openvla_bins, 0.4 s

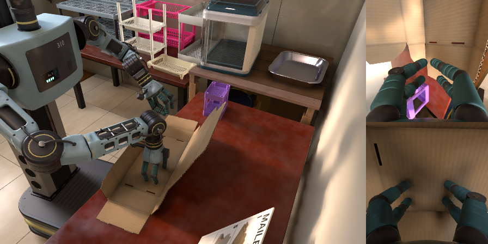R -99 179 951, -2 79 61, 32 -58 75, 60, tips 19 -38 131, 19 38 131, -19 38 131, -19 -39 131. L -64 -53 1086, 59 77 25, -69 32 65, 4, tips 19 13 131, 19 -7 131, -19 -11 131, -19 27 131. Base. Camera 1352, 2 -79 -61

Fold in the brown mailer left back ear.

128 128 128 128 128 128 104 128 128 128 128 128 128 128 128 128 128 128 128 134 119 136 128 180 154 0 128 123 128 128 128 128 128 132 128 128 128 128 128 128 128
